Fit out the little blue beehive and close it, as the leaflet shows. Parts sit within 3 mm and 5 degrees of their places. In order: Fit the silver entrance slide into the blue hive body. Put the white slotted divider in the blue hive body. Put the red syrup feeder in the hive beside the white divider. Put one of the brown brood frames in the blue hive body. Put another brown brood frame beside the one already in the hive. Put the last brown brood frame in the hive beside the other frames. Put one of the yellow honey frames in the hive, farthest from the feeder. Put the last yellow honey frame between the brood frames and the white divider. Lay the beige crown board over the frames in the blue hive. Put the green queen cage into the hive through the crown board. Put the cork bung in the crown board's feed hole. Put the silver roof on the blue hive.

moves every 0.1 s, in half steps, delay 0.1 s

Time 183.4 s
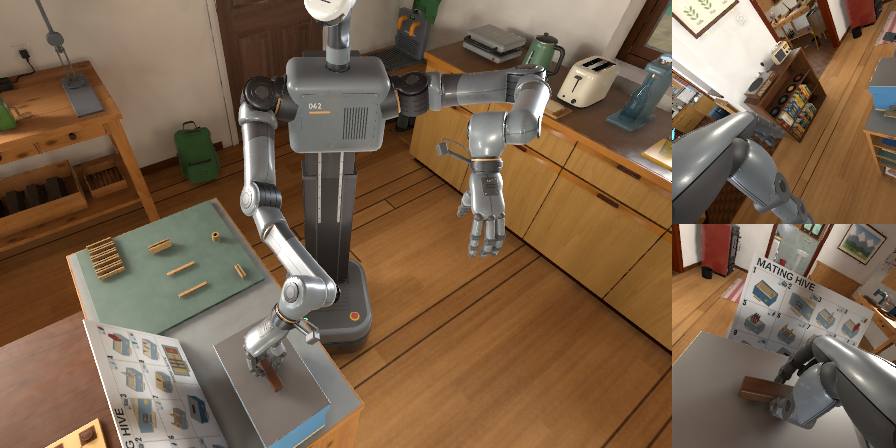C547 R463723345505598483405500470007t516529623i525560625m506545564r487538559e450685445 L576659397500600500490500599096t517513622i529394623m506393625r482393621e623621495

R498508501499502498500
R500504500
hold
hold
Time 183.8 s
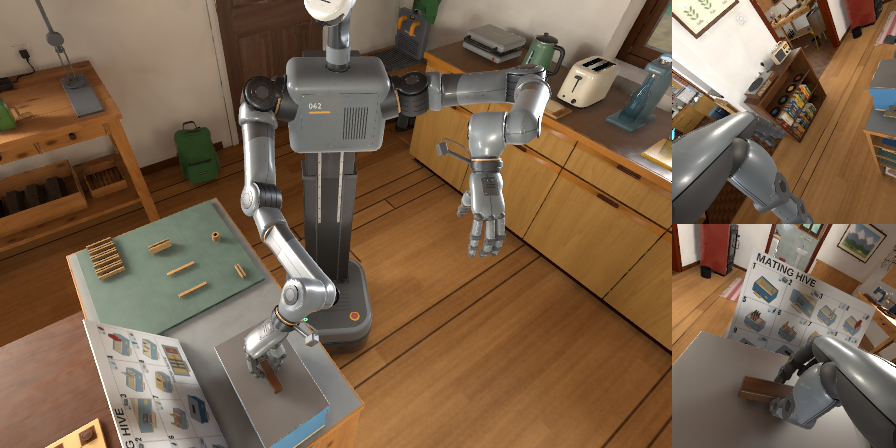C547 R463725345506598482404500470007t516529623i525560625m506545564r487538559e450685445 L576659397500600500490500599096t517513622i529394623m506393625r482393621e623621495

hold
R500498503t503514496i499487495
Rt501503499i500497499
R498496501t500499500i500501500
Rt500498500i500501500
R500496500t500498500i500501500
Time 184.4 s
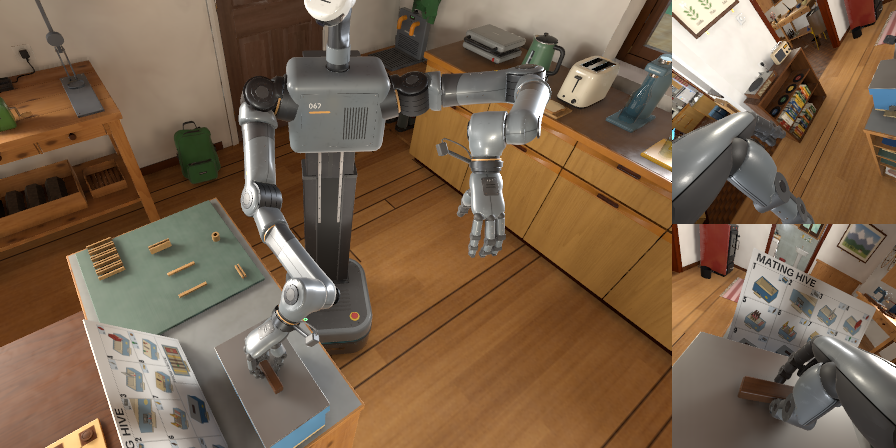C547 R463725346506598482404500470010t516527624i525562625m506545564r487538559e450685445 L576659398500600500490500599096t517513622i529394623m506393625r482393621e623621495

R501494502t500498500i500502500
R501486502t501494500i501507500m500499503r500500502
R500478503t501490500i501512500m500499507r500501505
R497462515t501486500i502516500m500499507r500501506
